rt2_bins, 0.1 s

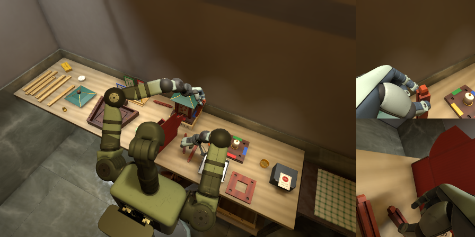R 463 19 66, 19 7 -98, -35 94 0, 20, tips 12 17 105, 13 62 105, 5 37 62, -8 34 56. L 586 2 371, -5 -59 -81, -100 3 4, 8, tips 12 -23 105, 13 -51 105, 5 -37 60, -8 -34 52. Base. Camera -165 -197 1204, 56 25 -79, 45 -89 3

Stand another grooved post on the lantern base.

0 129 130 124 128 128 128 192 128 128 128 128 128 128 128 128 128 128 128 128 128 128 128 128 128 128 255 128 128 128 128 128 128 128 128 128 128 128 128 128 128 128
